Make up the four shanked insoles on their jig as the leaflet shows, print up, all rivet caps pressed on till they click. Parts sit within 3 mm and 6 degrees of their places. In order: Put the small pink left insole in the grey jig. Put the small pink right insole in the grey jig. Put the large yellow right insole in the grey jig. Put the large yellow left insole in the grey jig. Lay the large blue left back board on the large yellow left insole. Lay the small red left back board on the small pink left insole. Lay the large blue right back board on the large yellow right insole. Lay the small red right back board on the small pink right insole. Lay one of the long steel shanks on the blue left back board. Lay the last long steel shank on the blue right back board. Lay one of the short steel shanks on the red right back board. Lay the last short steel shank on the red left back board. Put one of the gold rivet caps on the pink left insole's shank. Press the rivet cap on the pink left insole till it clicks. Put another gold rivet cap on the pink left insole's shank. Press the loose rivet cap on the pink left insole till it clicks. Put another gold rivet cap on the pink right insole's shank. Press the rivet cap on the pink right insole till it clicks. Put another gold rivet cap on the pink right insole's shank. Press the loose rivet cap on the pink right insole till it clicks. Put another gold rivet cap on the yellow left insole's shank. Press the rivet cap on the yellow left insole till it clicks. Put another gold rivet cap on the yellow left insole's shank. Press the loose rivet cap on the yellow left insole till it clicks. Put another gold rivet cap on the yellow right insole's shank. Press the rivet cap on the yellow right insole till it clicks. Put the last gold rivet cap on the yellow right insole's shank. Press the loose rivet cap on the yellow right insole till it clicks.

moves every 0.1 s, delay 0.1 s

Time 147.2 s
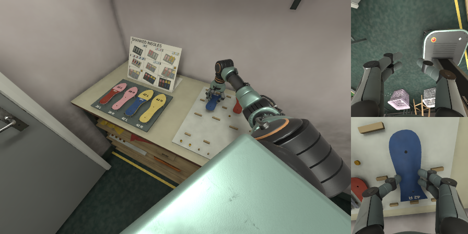C552 R555654405500600500418500557034t500474645i512525647m488526647e574600327 L416686220491599490586512549030t500524645i512477647m488477647e462619158 E464552

R445498488
R446498489
R445499489
R444499488
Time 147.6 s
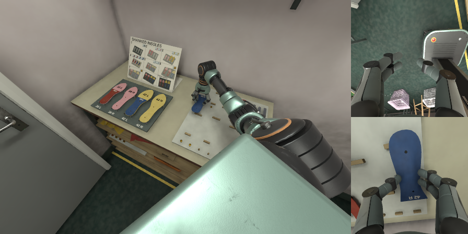C552 R532654400500600500418500557034t500474645i512525647m488526647e559607327 L416686220491599490586512549030t500524645i512477647m488477647e462619158 E464552

R445498488
R446498489
R445499489
R445499489
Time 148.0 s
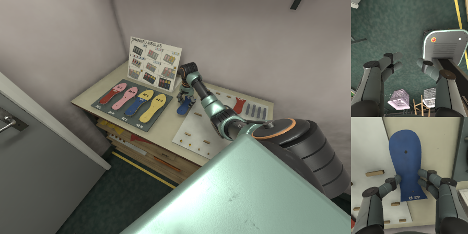C552 R509654396500600500418500557034t500474645i512525647m488526647e541610326 L416686220491599490586512549030t500524645i512477647m488477647e462619158 E464552

R445499489
R446499489
R447499489
R445498488
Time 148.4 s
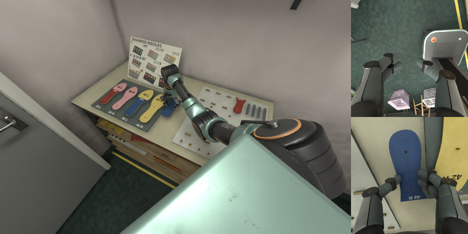C552 R486654392500600500418500557034t500474645i512525647m488526647e523609324 L417686220491599490586512549030t500524645i512477647m488477647e463619158 E464552

R446499489500500501500
R451500490
R459501491
R471501493
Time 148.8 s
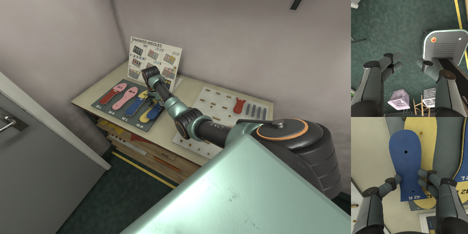C552 R464655388500600500418500557034t500474645i512525647m488526647e508602322 L417686220492599490586512549030t500524645i512477647m488477647e463619158 E464552

R485501496
R495501498
hold
hold
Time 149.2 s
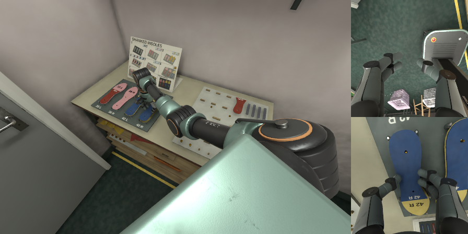C552 R458656387500600500418500557034t500474645i512525647m488526647e505600322 L417686220492599490586512549030t500524645i512477647m488477647e463619158 E464552

hold
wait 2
R502499500
hold
hold
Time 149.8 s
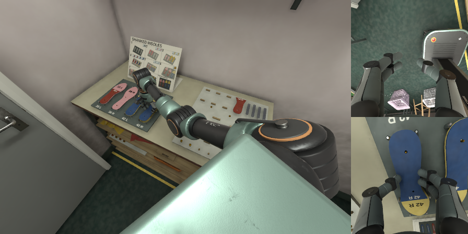C552 R458656387499600500418500557034t500474645i512525647m488526647e505600322 L417686220492599490586512549030t500524645i512477647m488477647e463619158 E464552

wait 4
R501500499500499500500
R501501499501499499500
R500502498
R500503498501500500500
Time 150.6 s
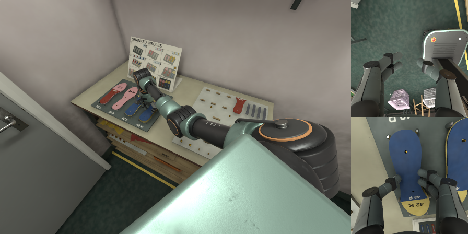C552 R458656387500600501417500556034t500474645i512525647m488526647e505600322 L417686220492599490586512549030t500524645i512477647m488477647e463619158 E464552

R501503499
R501503500
R501499499
hold
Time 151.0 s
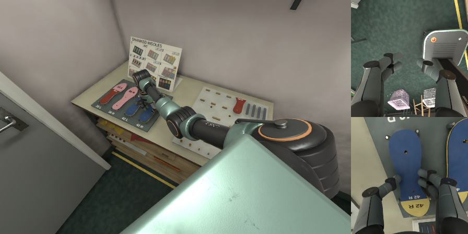C552 R458657387500600501417499556034t500474645i512525647m488525647e505601322 L417686220491599491586512549030t500524645i512477647m488477647e463619158 E464552

R501499500
hold
hold
hold
R501498500
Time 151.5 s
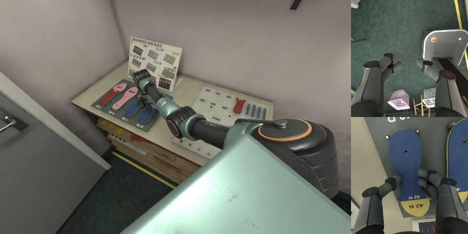C552 R458657387500600501417499556034t500474646i512525647m488525647e505601322 L417686220492599490586512549030t500524645i512477647m488477647e463619158 E464552

R501497500
R501496499
R501496499
R500497499
hold
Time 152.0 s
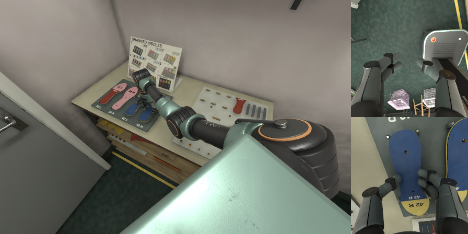C552 R458656387500600501417499556034t500474646i512525647m488525647e505600322 L417686220492599490586512549030t500524645i512477647m488477647e463619158 E464552

hold
R501499499
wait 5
R501501499
R501502499501499499500
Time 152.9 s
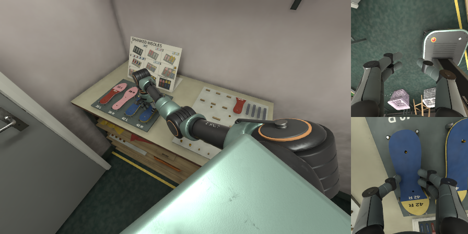C552 R458656387500600501417499556034t500474646i512525647m488525647e505601322 L417686220492599490586512549030t500524645i512477647m488477647e463619158 E464552

R501503499
R501503499500500500500
R501503499
R501503499
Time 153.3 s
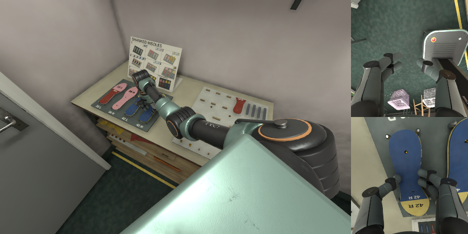C552 R458658387501600502417500555034t500474646i512525647m488525647e505601322 L417686220492599490586512549030t500524645i512477647m488477647e463619158 E464552

R501503499
hold
hold
hold
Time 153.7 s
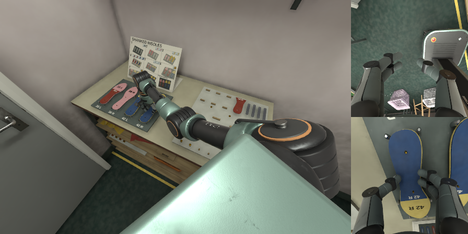C552 R458659386501600502417500555035t500474645i512525647m488526647e505601321 L417686220492599490586512549030t500524645i512477647m488477647e463619158 E464552

Rt500515495i500489497m500489497
Rt500507498i500495499m500495499
Rt500498500i500502500m500502500
Rt500495500i500505500m500505500
Rt500494500i500506500
Rt500496500i500504500
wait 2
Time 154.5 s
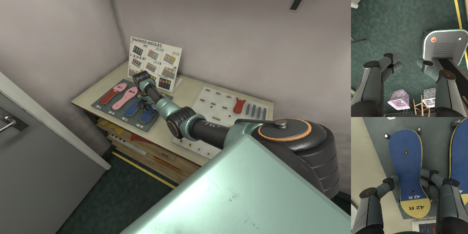C552 R458659386501600502417500555045t500468645i512530647m488530647e505601321 L417686220492599490586512549030t500524645i512477647m488477647e463619158 E464552

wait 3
R500497499
R500493499
R501489499
R501488499
R501489499
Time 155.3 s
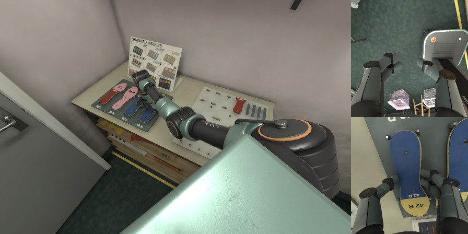C552 R458656386501600502417500555045t500468645i512530647m488530647e505601321 L417686220492599490586512549030t500524645i512477647m488477647e463619158 E464552

R501491500
hold
hold
hold
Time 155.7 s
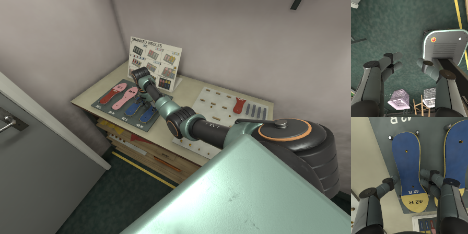C552 R458654386501600502417500555045t500468645i512530647m488530647e505601321 L417686220492599490586512549030t500524645i512477647m488477647e463619158 E464552

R509499500t500502500i500498500m500498500
R519499501t500506499i500495499m500495499
R534499503t500502500i500498500m500498500
R546498504t500499500i500501500m500501500
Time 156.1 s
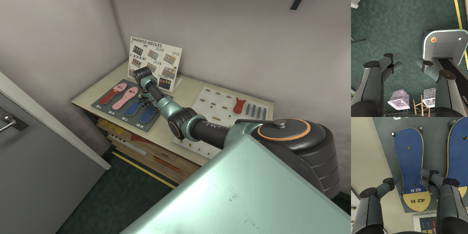C552 R463654387501600502417500555039t500472645i512528646m488528646e511605321 L417686220492599490586512549030t500524645i512477647m488477647e463619158 E464552

R554499505i500502500m500502500
R556499505i500501500
R556499505
R557499506
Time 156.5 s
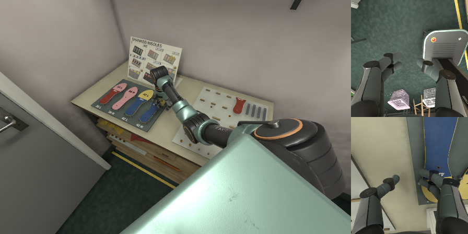C552 R485653389501600502417499555042t500470645i512529646m488529646e528612322 L417686220492599490586512549030t500524645i512477647m488477647e462619158 E464552

R556498506499500500500
R556498505
R558498505
R556499505
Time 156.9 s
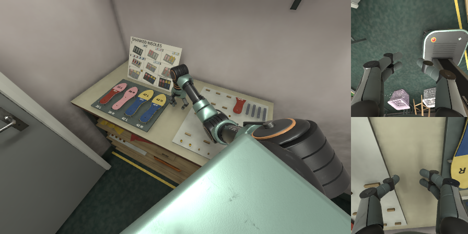C552 R509653392500600501417500555042t500470645i512529646m488529646e549612323 L417686220492599490586512549030t500524645i512477647m488477647e462619158 E464552

R557498505
R557498505
R555498505
R557498506
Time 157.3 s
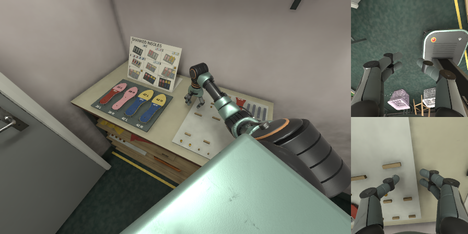C552 R533653394501600501417500555042t500470645i512529646m488529646e571606323 L416686220492599490586512549030t500524645i512477647m488477647e462619158 E464552

R555498505
R557498505499501500500
R555498505
R557498505
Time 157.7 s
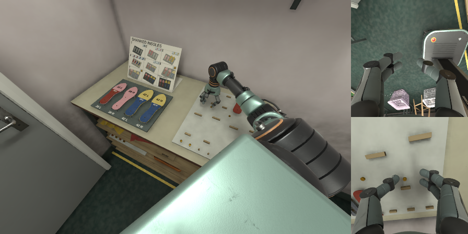C552 R557653397500600500417500556042t500470645i512529646m488529646e587595323 L416686220491599490586512549030t500524645i512477647m488477647e462619158 E464552

R555498504
R557498505
R556498505
R556498505
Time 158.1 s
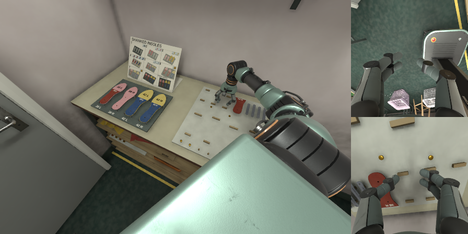C552 R581653400500600500417500556042t500470645i512529646m488529646e595585322 L416686220491599490586512549030t500524645i512477647m488477647e462619158 E464552

R552499504
R546500504
R532501503
R519501501
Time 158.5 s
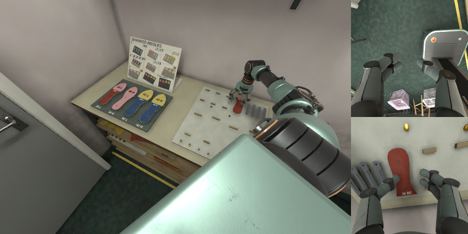C552 R602653402500600500417500556042t500470645i512529646m488529646e595582324 L416686220491599490586512549030t500524645i512477647m488477647e462619158 E464552

R508501499
hold
R500499499
hold
